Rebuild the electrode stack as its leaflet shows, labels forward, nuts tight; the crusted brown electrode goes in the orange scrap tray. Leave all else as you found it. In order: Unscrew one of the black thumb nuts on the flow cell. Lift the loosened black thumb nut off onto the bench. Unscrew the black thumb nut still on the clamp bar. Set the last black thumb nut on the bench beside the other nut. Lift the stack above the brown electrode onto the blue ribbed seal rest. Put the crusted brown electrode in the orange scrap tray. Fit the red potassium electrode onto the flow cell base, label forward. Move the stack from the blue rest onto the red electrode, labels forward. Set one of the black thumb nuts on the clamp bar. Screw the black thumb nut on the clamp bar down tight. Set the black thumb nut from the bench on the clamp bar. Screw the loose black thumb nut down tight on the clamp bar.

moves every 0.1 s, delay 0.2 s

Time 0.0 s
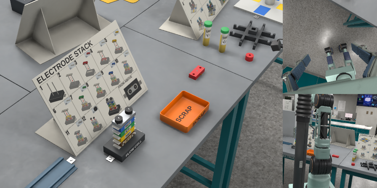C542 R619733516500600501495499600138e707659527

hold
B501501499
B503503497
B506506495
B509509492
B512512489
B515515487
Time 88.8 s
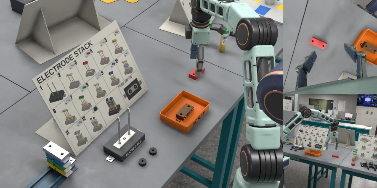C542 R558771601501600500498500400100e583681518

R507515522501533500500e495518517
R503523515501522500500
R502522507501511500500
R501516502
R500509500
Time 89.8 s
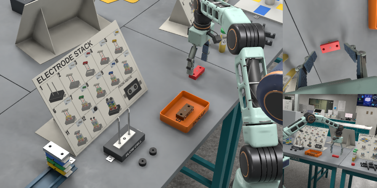C542 R562782613500600500441500420100e580692529

R502511498
R502513499500501500500
R501512500
R500507500
hold
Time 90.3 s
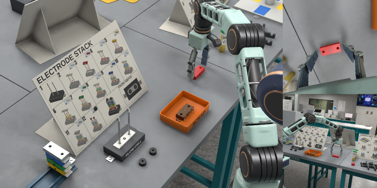C542 R562788613500600500440500420092e580693530

hold
R500500500500500500468
hold
hold
hold
hold
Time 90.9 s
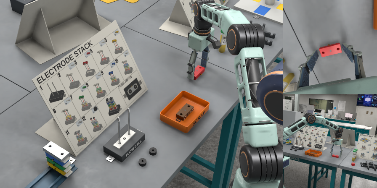C542 R562788613500600500440500420084e580693530

hold
hold
hold
R500493500
R499485499
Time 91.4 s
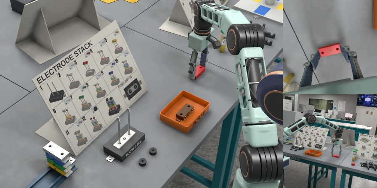C542 R562788613500600500440500420071e580693530

R498471497501497500500
R495461493500493500500
R487455483500483500500
R479458472499472500500e503476477
R473464462500463499500e503473472
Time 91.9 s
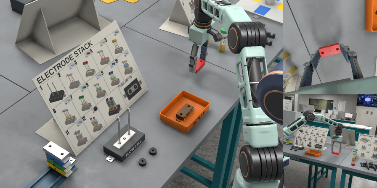C542 R561777611500600501444501417071e580689526

R471471458499458499500
R469474456499456500500
R468475456499455500500
R468475455499455500500
R468475455499455500500
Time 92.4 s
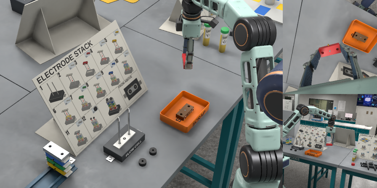C542 R546758592501600501510501401071e580675511

R468478455499456500500
R466481453499455499500e500490479
R465485453499456499500
R465489452499456500500
R464493449499456500500
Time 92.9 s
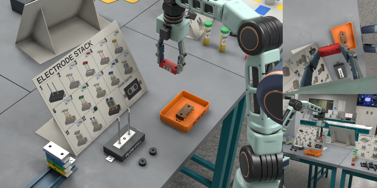C542 R528745567501600501582500443071e580667496

R464496449499457500500
R463499450499457500500
R464500451499458500500e495499496
R465500451499460500500
R467501453499462500500
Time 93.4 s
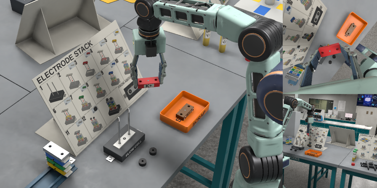C542 R508742540501600501597499522071e577663486

R471505461499467500500
R479509472499476500500
R488512484499486501500
R496512493499495501500
R499508499
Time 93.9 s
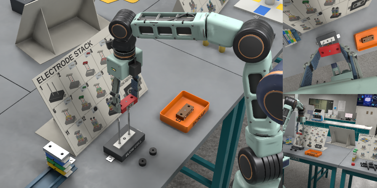C542 R491744518501600501564499577071e572664487

R500503501500500500500
hold
hold
R500503500
R500507500
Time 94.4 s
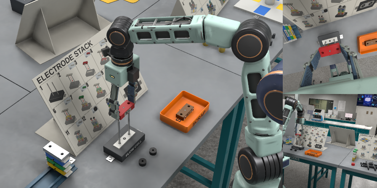C542 R490747516501600500560499580071e572665488

R500509500
R500508500
hold
R500501500
hold
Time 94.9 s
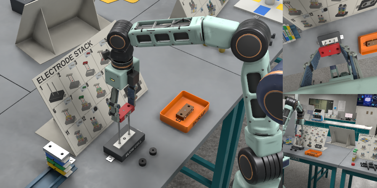C542 R490751516501600500560499580071e572665488

hold
R500506500
R500514500
R500526501
R500536501e496506513
R500541500e495507515
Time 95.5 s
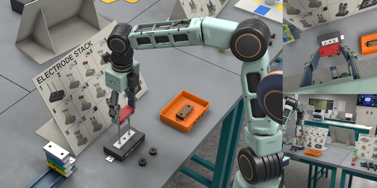C542 R490754516501600500560499580071e571665489

R501540500e494507513
R501534500
R500524500
R500515501
R500509500500500500517
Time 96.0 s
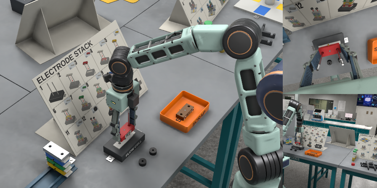C542 R490774516501600500560499580071e568669496

R500504500
hold
hold
hold
hold
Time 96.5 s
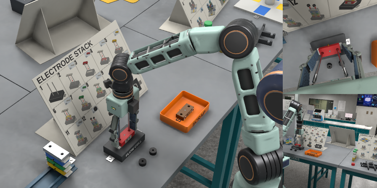C542 R490779516501600500560499580088e566670498

R500493500
R500485500
R500471500
R500460499
R500450500
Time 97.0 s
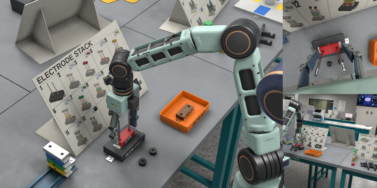C542 R490775516501600500560499580088e567669496

R500447500e509493487
R497451498500498500500e506496492
R493460496500495500520
R481476490500486499500
R469490483500477499500
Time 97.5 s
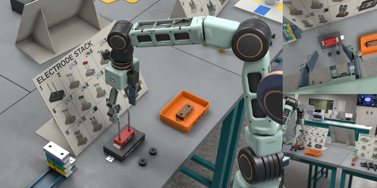C542 R489748516500600501558500581088e572665489

R459500478499470499500
R454502475499466500500
R451503474500465500500
R451503473500464500500
R452504474500464501500
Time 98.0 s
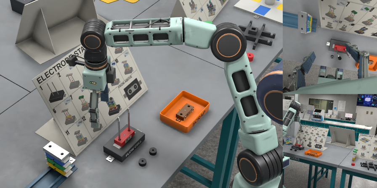C542 R469744506501600500512500599108e559672496

R453506475500464501500
R457513477500465501500
R463522480500466501500e463531495
R473531486500469501500
R482537491500474501500
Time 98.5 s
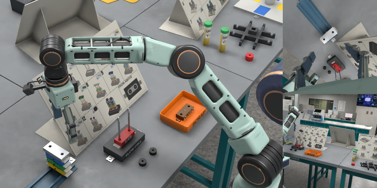C542 R444749492501600500447500585108e533688497

R492529496500482501500
R498518499500491501500
R500508500500497501500
hold
hold
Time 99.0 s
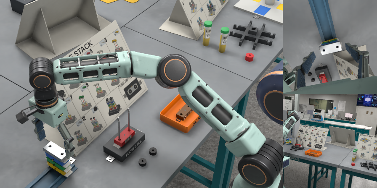C542 R438763489501600501420500561108e524698497

hold
R500505501
R500511500
R500521500
R500529501
R500536501
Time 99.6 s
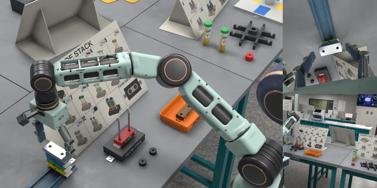C542 R438766489501600501420500560108e525698498

R500537501
R500532500e498511509
R500526500
R500518500
R500511500
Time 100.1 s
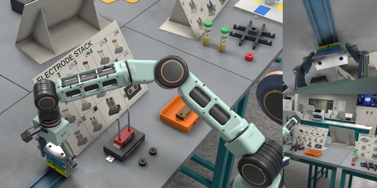C542 R438784489501600501420500561108e523703502

R500504500
hold
hold
R500500500500500500472
hold
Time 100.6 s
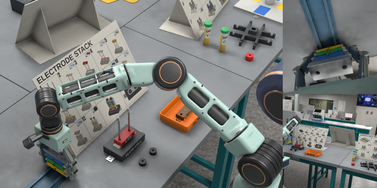C542 R438789489501600501420500560108e523705503

hold
hold
hold
hold
hold
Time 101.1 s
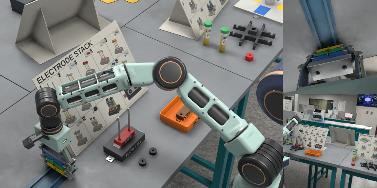C542 R438789489500600501420500560091e523705503

hold
R500496500
R500490500500502500500
R500480500500504500500
R500471500500506500500
R500462500500508500500
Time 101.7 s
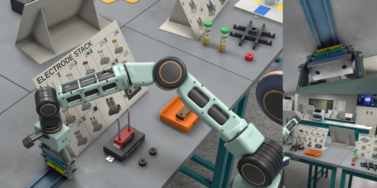C542 R438788489501600501421500561091e523704503

R500455499500510500500
R503452500500512500500e504488492
R506453503500514500500e506487493
R511458506500517500500
R515464507500518500500
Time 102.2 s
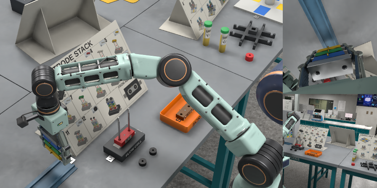C542 R438767489500600501433500574091e525697499

R518472510500518500500
R520479511500518500500
R523485512500519499500
R524488513500519499500
R524492514500518500500
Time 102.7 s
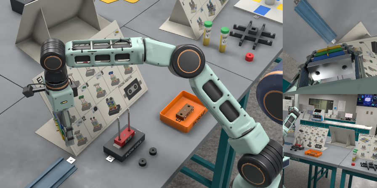C542 R446749494500600501461499592091e534687497

R526494514500518500500
R527497514500518499500e526486504
R527498515500518499500
R527499515500519500500
R528498514500519500500
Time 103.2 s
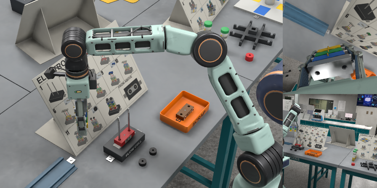C542 R462746502500600501499499600091e551676499

R528498515500518499500
R527499515499518499500
R527499515500518500500
R526498514500518500500
R524499513500516499500
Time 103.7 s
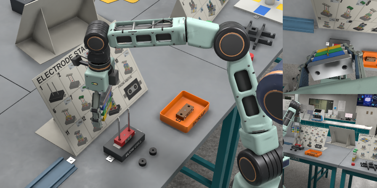C542 R475746509500600500531500595091e562670495

R521501512500514499500
R517505509500511500500
R512508506500508500500
R506509504500504499500
R503508502501502499500
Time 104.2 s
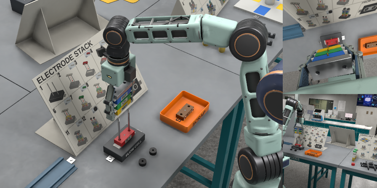C542 R488747515500600500557500582091e571665489

R501505500
hold
hold
hold
R500501500
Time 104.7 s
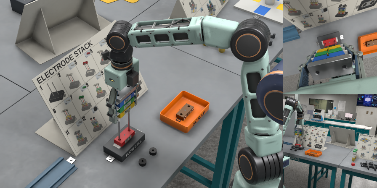C542 R490751516501600501560499580091e571665489

R500503500
R500505500
R500505500
R500505500
R500504500
R501502500
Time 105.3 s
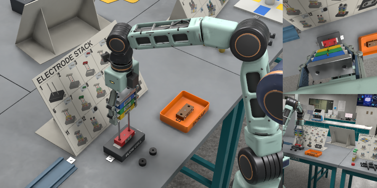C542 R489753516501600501560499580091e571665489

hold
R500499500
hold
Re502502504
R500502500
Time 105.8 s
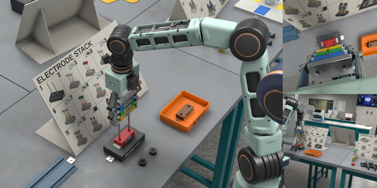C542 R490754516501600501560499580091e571665489

R500506500
R500512500
R500517500
R500520500
R500521500
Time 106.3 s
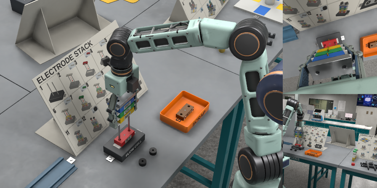C542 R489758516501600501560499580091e571666491

R501521501
R500520501500500501500
R500520501
R501520501
R500516501
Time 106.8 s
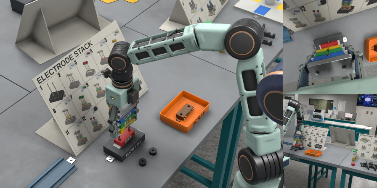C542 R490770516501600501560499580091e569668495

R500510501
R501507501
R500506501500500500517
hold
hold
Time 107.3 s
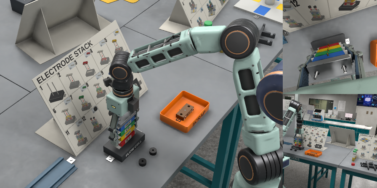C542 R490778516500600501560499580091e567670497

hold
hold
hold
R500494499
R501487499
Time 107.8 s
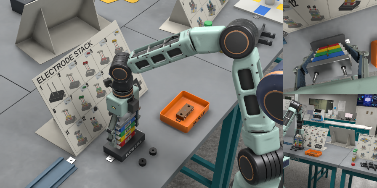C542 R490779517500600500560499580108e567670498

R505479496
R511473492
R519470484
R525472477
R525484470
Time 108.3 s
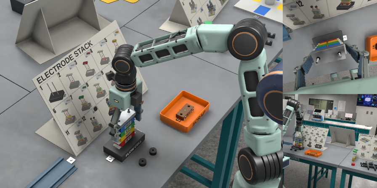C542 R493768514500600501560500580108e570667492

R522499466
R516518471
R512532479499500499460
R506539489499500499460e495503520
R502539496500500500460e492506530
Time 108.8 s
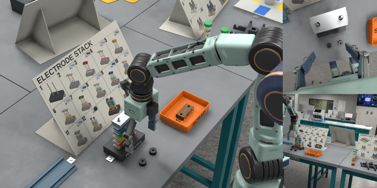C542 R504768498500600501560499580108e579660470

R500529499500500500460
R500517499500500500466
R500507500
hold
R500500500
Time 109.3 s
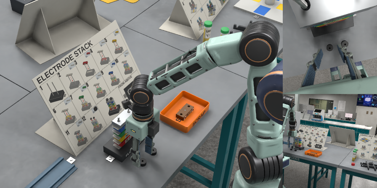C542 R505783496501600501560499580050e575662481

hold
R500501500
R500506500
R500510500
R500512500
R500510501
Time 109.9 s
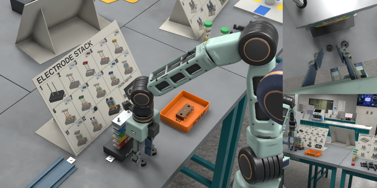C542 R505785496501600501560499580050e575663482

R500506501
hold
hold
R500499500500500500466
hold
hold
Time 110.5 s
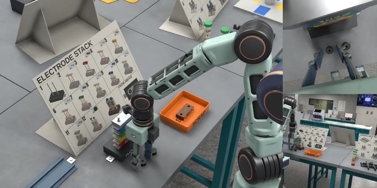C542 R505789496501600501560499580050e573664485

hold
hold
hold
hold
hold
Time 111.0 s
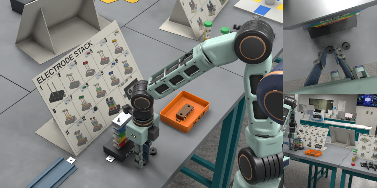C542 R505788496501600501560499580025e573664485

R500494500
R500487500500498500500
R500480500500489500500
R500476500500479500500
R500471499499469500500
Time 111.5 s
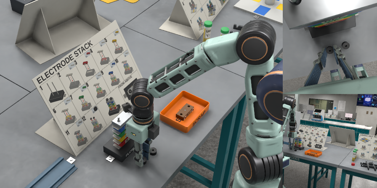C542 R505786496500600501559499581025e574663483

R500468500499462499500
R500466500500458499500
R500465500500457499500
R500465499500456499500
R499467500499457499500
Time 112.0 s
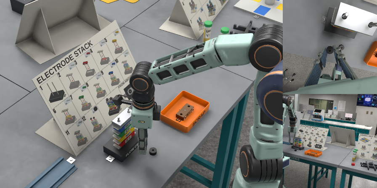C542 R505767496500600501495499600025e580659468

R498470501499457499500
R496473503499456500500
R494478504500456500500
R492481506500456500500
R490486508500457499500e500501525
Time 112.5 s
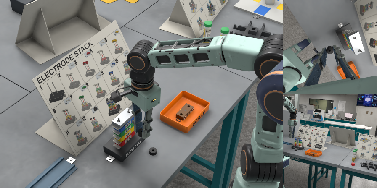C542 R504752497500600500429500570025e581659460

R489489509499457499500e500503534
R487492510499457500500e500505539
R485495510500457501500e498507542
R484498512500457500500e495510543
R484500512500457500500e492513542
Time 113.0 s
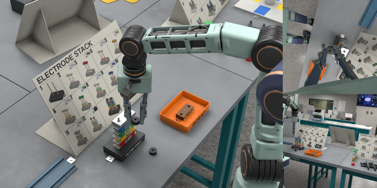C542 R498744501501600500400501495025e580660474

R483501513500457500500e490516540
R484501512500457500500
R485503511500462500500
R488506509500470501500
R492508506500480501500
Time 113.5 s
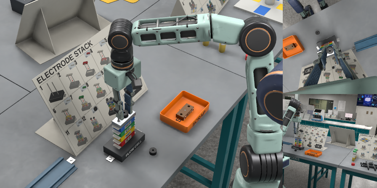C542 R489744508501600500436501423025e576668497

R496509503500490500500
R498507501500496500500
hold
R501500499
hold
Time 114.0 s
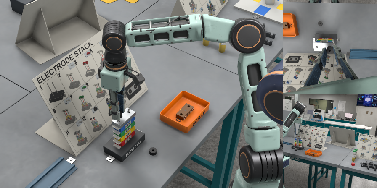C542 R485748511501600501465501406025e573673505

hold
R500503501
R500505501
R500506500
R500506500
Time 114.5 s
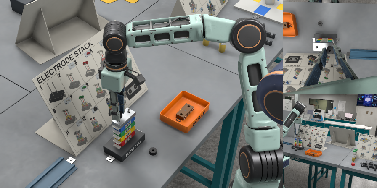C542 R486748511500600501465501406025e573673505

R500504500
hold
hold
R500504500
R500508500500504500500
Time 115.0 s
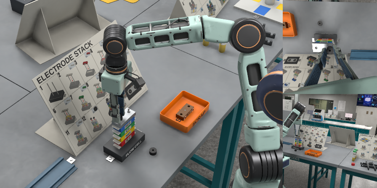C542 R486751511500600500465501406025e573673506

R500506500500523500500
R501502500500544500500
R501502500500553500500
R501502500501555500500
R501502500501556500500
